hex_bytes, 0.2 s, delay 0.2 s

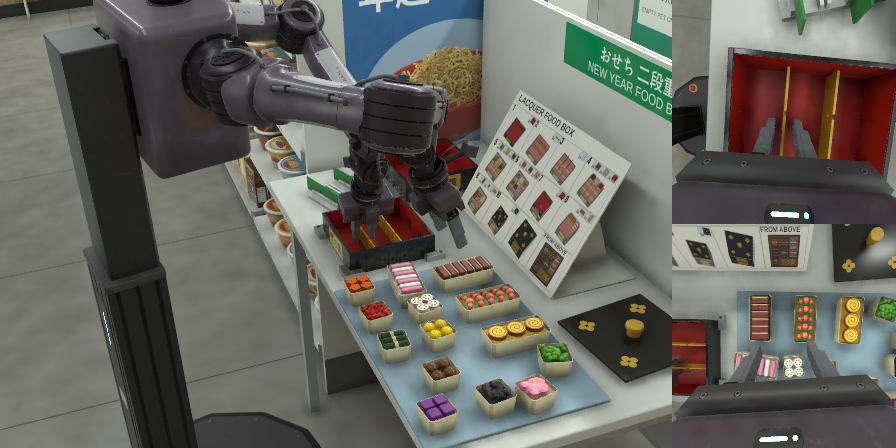R 161 806 1355, 29 95 13, 41 0 -91, 63. L 1 951 1611, -9 95 29, 95 0 31, 24. Base. Camera 980, -3 50 87, 100 6 0

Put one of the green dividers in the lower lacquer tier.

8008008008008008006D68257FF725800800800C7E800800800
